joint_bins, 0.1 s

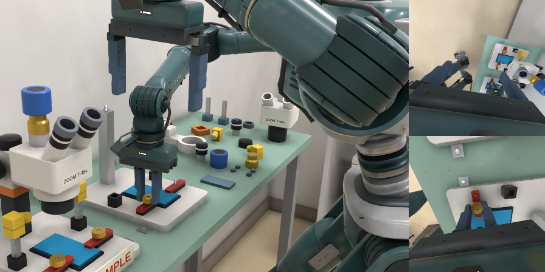R joints 82 5 -102 85 -97 77 6, 417 50 31, 0 0 -100, 97 -24 0, 24. L joints 151 76 -118 113 -64 112 -71, 329 366 351, 1 -1 -100, 94 -35 1, 110. Torso joints 360. Base. Camera 175 1018 541, 12 -93 -35, -99 -15 4

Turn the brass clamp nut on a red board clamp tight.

127 128 130 128 126 129 172 0 128 128 128 128 128 128 128 255 128 128 128 128
